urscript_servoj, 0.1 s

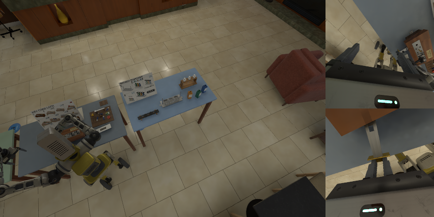R joints 105 -2 -104 94 -68 69 -53, 321 105 85, -12 9 -99, -60 -80 0, 17. L joints 150 50 -124 91 125 -105 46, 400 300 335, 0 0 -100, 20 -98 0, 110. Torso joints 395. Base. Camera -739 -262 1642, 30 -38 -87, -79 -61 -1
servoj([1.8366, -0.0281, -1.8161, 1.6483, -1.1910, 1.2108, -0.9319]) # right
rq_move(215) # right
servoj([2.6097, 0.8780, -2.1612, 1.5880, 2.1783, -1.8324, 0.7985]) # left
rq_move(0) # left
set_torso([0.395])
set_base([0.000, 0.000, 0.0000])

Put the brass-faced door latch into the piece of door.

servoj([1.8462, -0.0382, -1.8234, 1.6498, -1.2048, 1.2215, -0.9446]) # right
rq_move(255) # right
set_base([0.000, 0.000, -0.0004])
